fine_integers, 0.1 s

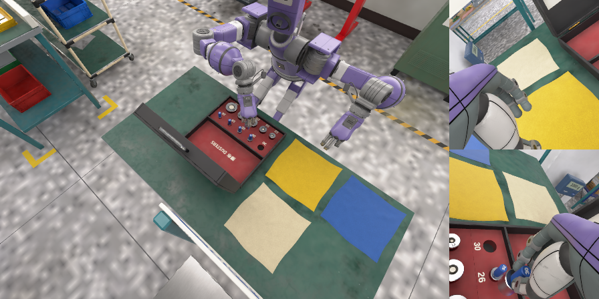R 515 132 136, 0 -1 -100, 64 77 -1, 6, tips 16 35 124, 23 56 125, 6 55 125, -10 43 56. L 415 441 192, 0 0 -100, -100 0 0, 40, tips 15 -19 124, 24 -74 125, 7 -74 125, -10 -40 66. Base. Camera 981 405 919, -33 -30 -89, -66 75 -1
51502,13177,13630,10702,29528,-170,611,1570,3476,12380,2345,5642,12534,623,5531,12467,-1010,4300,5553,41543,44084,19184,-22153,22235,-46,3974,1507,-1920,12415,2416,-7409,12478,655,-7379,12487,-980,-3987,6567,0,0,0

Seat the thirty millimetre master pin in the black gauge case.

52121,17768,13730,10504,29536,-58,0,1746,5042,11803,2159,4739,12181,581,4827,12095,-1005,4219,5602,41540,44106,19205,-22153,22239,-74,3976,1492,-1930,12415,2419,-7413,12475,639,-7353,12481,-980,-3993,6537,-18,-3,1
